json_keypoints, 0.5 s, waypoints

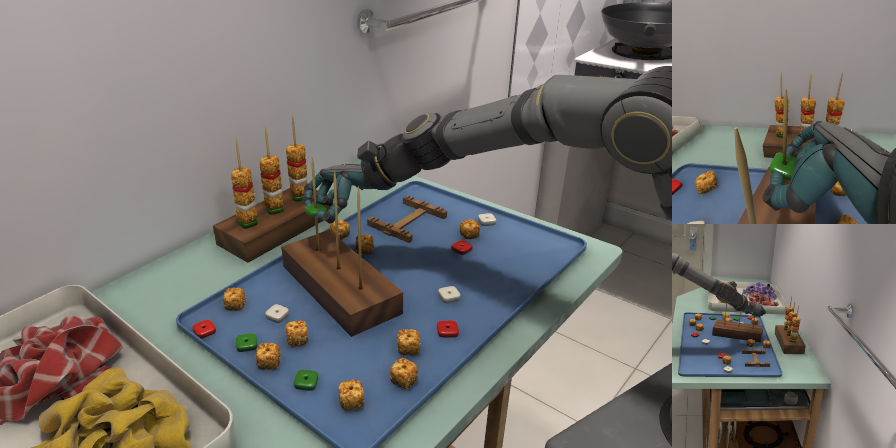R 592 266 108, 1 71 -71, 100 0 1, 13, tips 15 21 90, 15 56 91, 5 38 53. Base. Camera -141 634 578, 75 -42 -51, -51 -86 -5
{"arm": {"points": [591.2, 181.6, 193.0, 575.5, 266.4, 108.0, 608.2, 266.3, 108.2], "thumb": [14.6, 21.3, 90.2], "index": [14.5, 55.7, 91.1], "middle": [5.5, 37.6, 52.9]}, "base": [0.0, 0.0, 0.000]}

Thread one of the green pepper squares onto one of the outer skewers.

{"arm": {"points": [591.3, 182.0, 126.4, 581.4, 266.4, 41.1, 601.4, 266.3, 41.1], "thumb": [13.6, 31.3, 86.2], "index": [16.7, 42.8, 85.2], "middle": [5.5, 37.5, 53.0]}, "base": [0.1, -0.2, 0.000]}
